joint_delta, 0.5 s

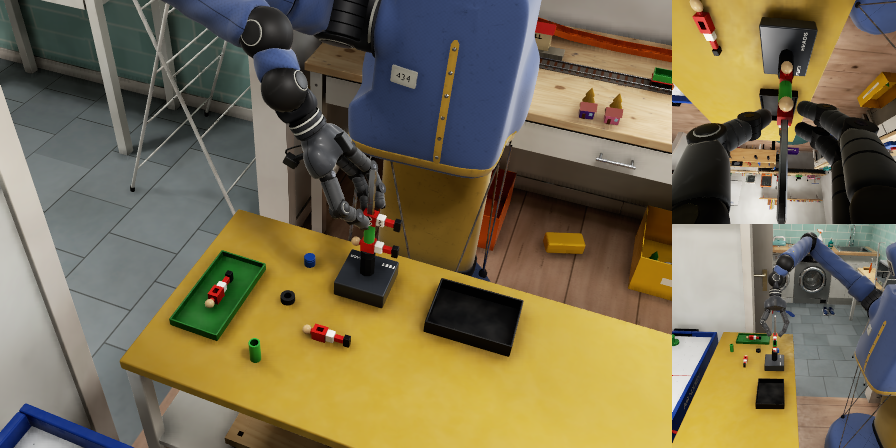R joints 127 40 -110 119 -41 30 6, 649 24 194, -1 57 -82, -100 -1 1, 31, tips 0 -27 176, 15 26 178, -15 26 178. Torso joints 504. Camera 1595 313 1042, -70 -26 -67, -36 93 2

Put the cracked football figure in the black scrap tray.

R493497501506504483504495t500504500i500495500m500496500
